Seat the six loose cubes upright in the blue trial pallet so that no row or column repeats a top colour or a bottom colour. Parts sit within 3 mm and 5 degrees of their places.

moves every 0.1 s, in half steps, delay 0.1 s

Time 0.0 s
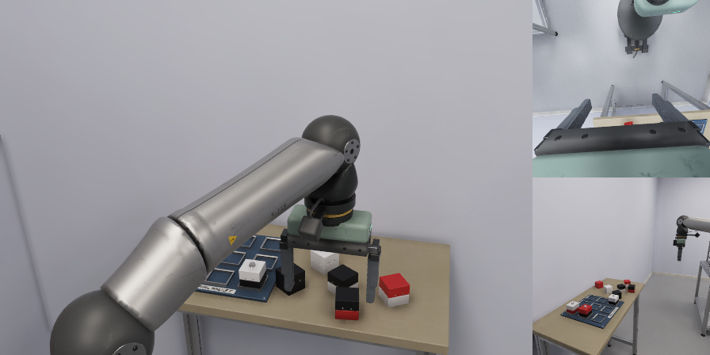C525 R520626419500600500404500529110e458595360

hold
R500496500
R500488500e500488500
R500476500e500474500
R500466500e500464500
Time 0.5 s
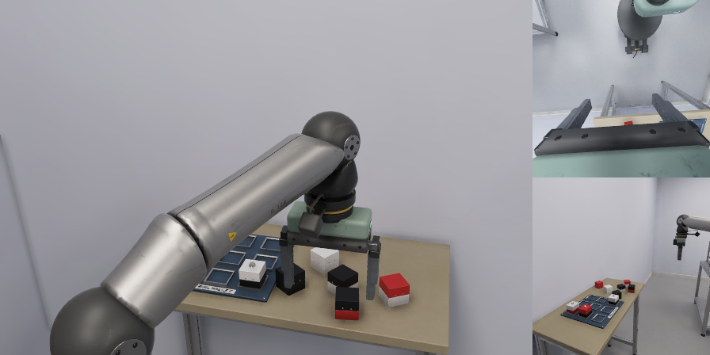C525 R520624419500600500404500529110e458594360

R500458500e500460500
R500448500e504460503
R500452500e501460502
R500458500e500460500
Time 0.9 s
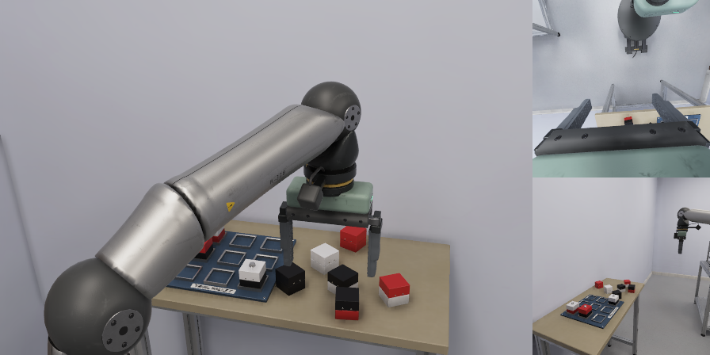C525 R521614419500600500404500529110e458585360

R500460500e500460500
R502462499e500460500
R500462500e500460500
R500460500e500460500
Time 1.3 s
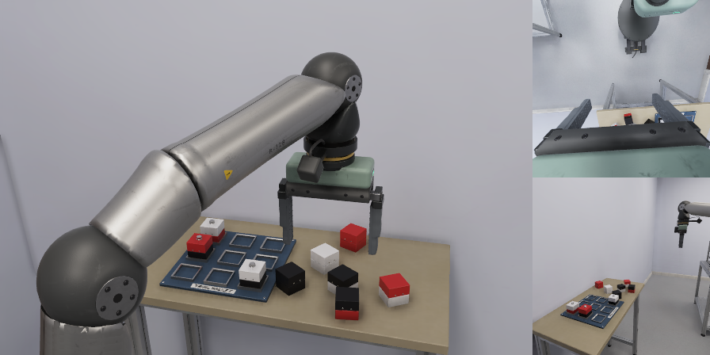C525 R521605419500600500404500529110e458576361

R500458500e500460500
R500460500e500460500
R500462500e500460500
R500462500e500460500
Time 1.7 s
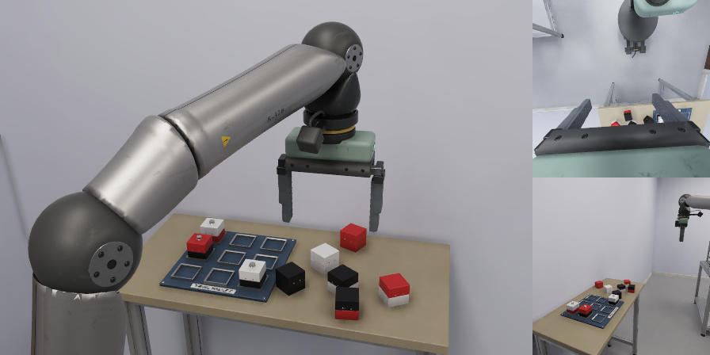C525 R521596419500600500404500529110e458567361

R500462500e500460500
R500462500e500460500
R500460500e500460500
R500462500e499460498
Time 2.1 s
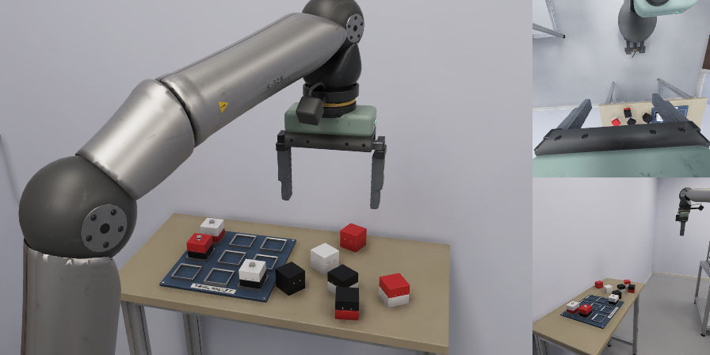C525 R521587419500600500404500529110e458559360

R500470500e496460497
R500480500e496466497
R498490501
hold
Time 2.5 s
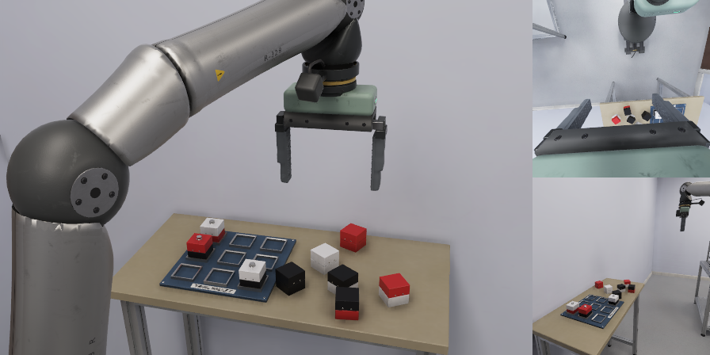C525 R520581419500600500404500529110e458550360

hold
hold
hold
B503500500
B515500500
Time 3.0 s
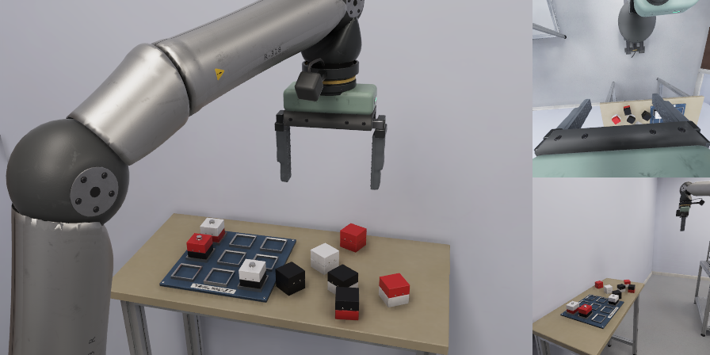C525 R520581419500600500404500529110e458550360

B531500500
B544500500
B549500500
B547499500
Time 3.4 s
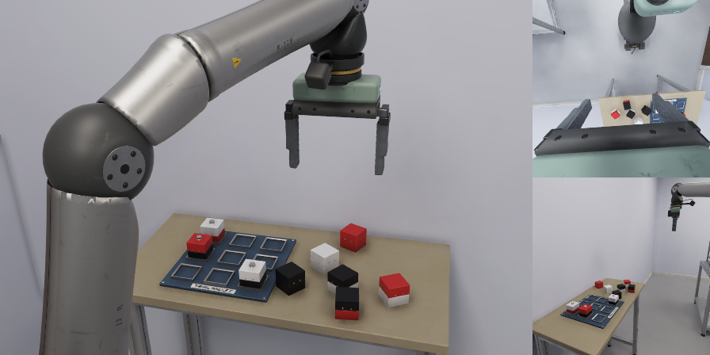C525 R525581434500600500404500529110e461550371

B539499500
B525500500
hold
hold
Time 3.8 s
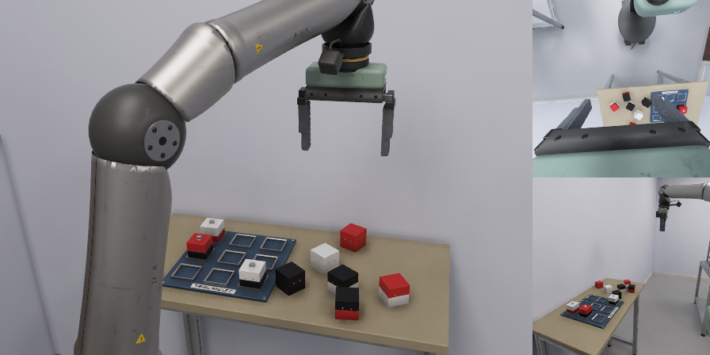C525 R529581448500600500404500529110e466550388

hold
hold
hold
hold
R502512508500500500460
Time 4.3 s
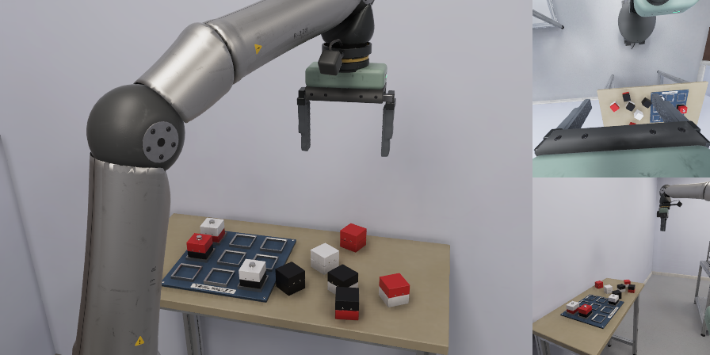C525 R529581447500600500404500529110e466550388

R503528516500498500500
R505552529500496500500
R507570539
R509582547500498500500
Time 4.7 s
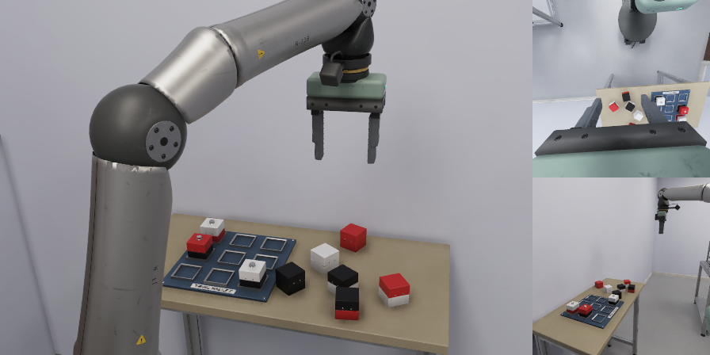C525 R530588451500600500404500528070e467550389

R510586549500496500500
R510586549502496499500
R510586549502496499500
R509586547
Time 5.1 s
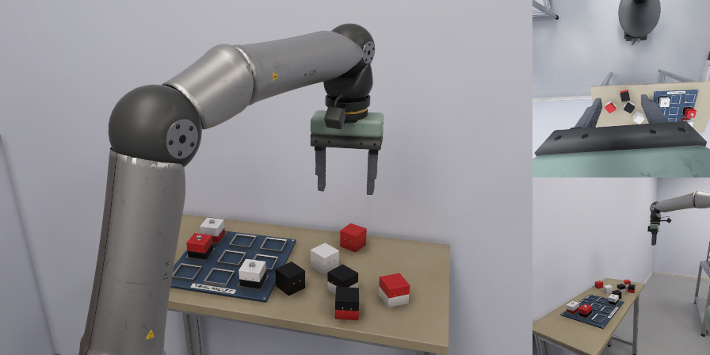C525 R532607461500600500403500525070e470552395

R509586547502496499500
R509586547
R511586546500496500500
R511588546500496500500
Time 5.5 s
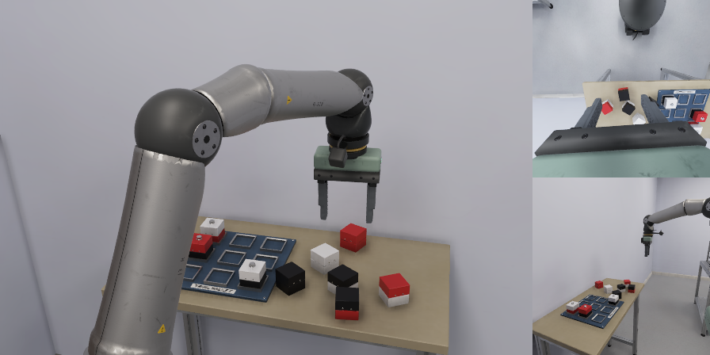C525 R534626472500600501403500523070e475556403

R509586547502496499500
R508586545
R510588544502498499500
R509588542502496499500
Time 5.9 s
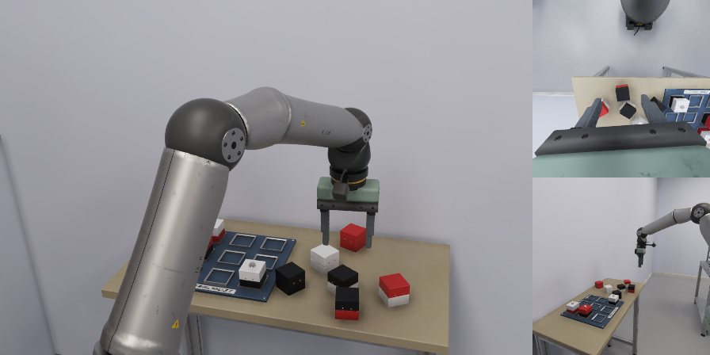C525 R536646482500600501402500520070e482562413

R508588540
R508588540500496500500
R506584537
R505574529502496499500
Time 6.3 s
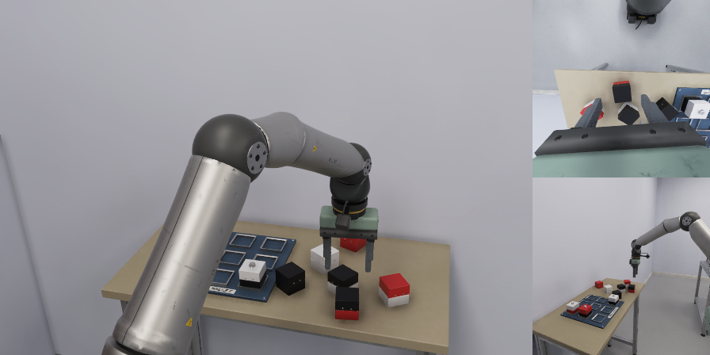C525 R538666491500600501402500517070e488571424

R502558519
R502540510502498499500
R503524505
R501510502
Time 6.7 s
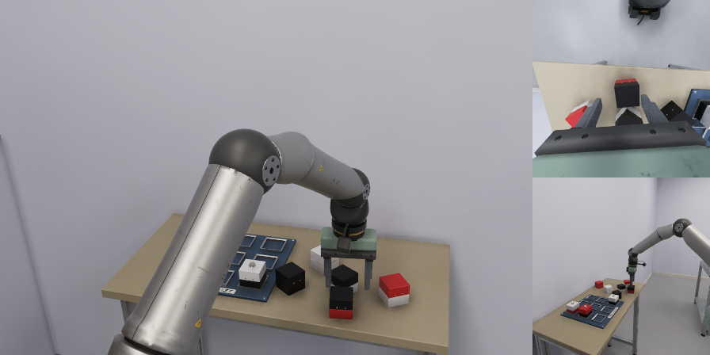C525 R538679496500600501401500515070e492578430

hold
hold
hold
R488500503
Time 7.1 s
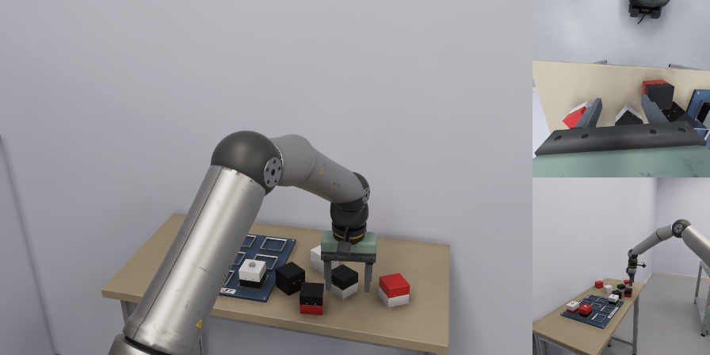C525 R539680496500600502401500515070e492579430

R473500508
R451498514
R438498518
R438498518500502500500
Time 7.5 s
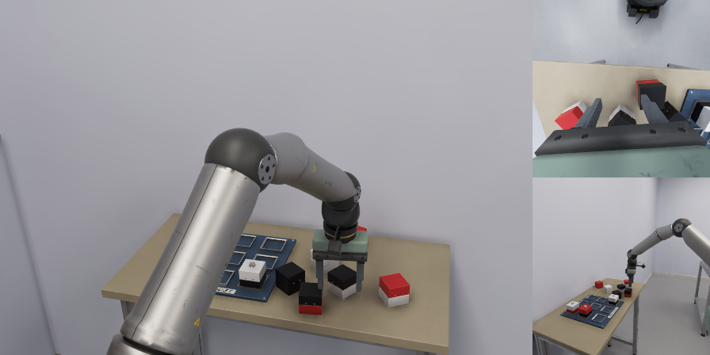C525 R533680498500600502401500515070e489577431

R450500515
R466500512
R477500507
R490500502
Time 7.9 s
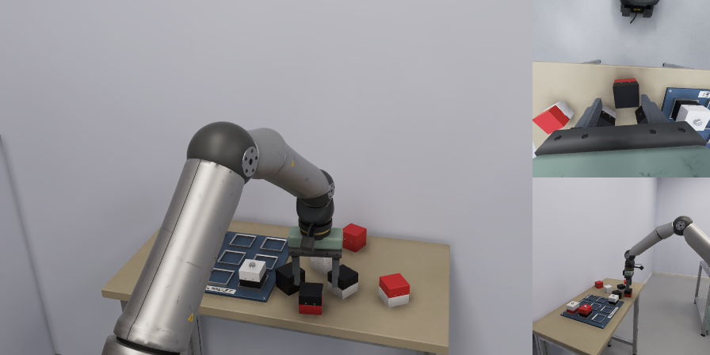C525 R522680501501600502401500516070e483575432

hold
hold
R498514501
R496530502500502500500
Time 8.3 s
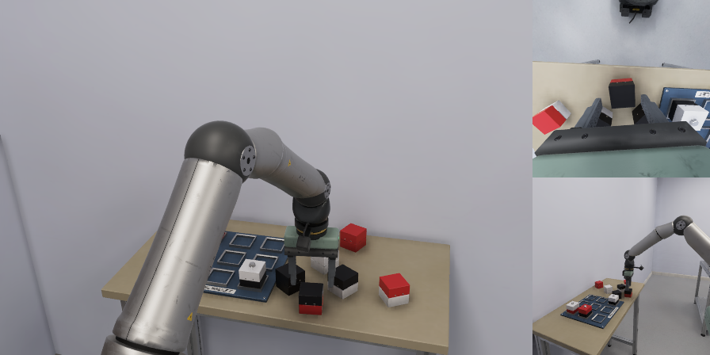C525 R520680502500600502401500516070e483575432

R496544502
R500550500
R500542500
R500526500
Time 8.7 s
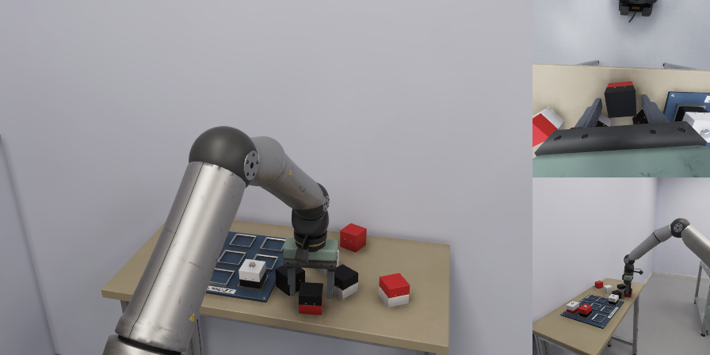C525 R520689502500600502401500517070e484579435

R500514500
R500506500
hold
R500500500500500500468
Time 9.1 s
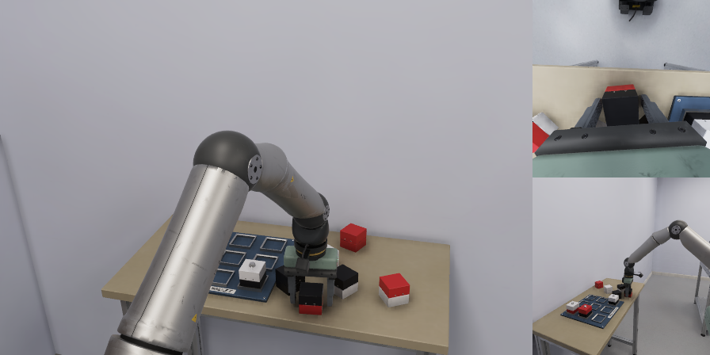C525 R520693502500600502401500517070e485581437

hold
hold
hold
hold
